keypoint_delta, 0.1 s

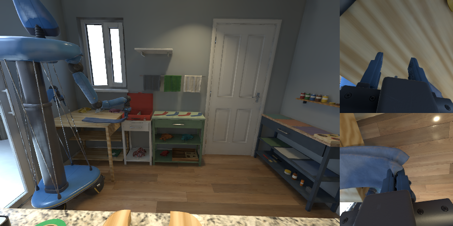R -510 493 1587, -17 98 8, 99 17 -3, 8. L -1287 385 1649, 1 94 34, 79 -22 58, 50. Base. Camera 1319, 1 26 96, 100 -2 0

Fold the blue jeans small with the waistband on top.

R473466496522505507514500507 L499500500501500499501500499 B500500500
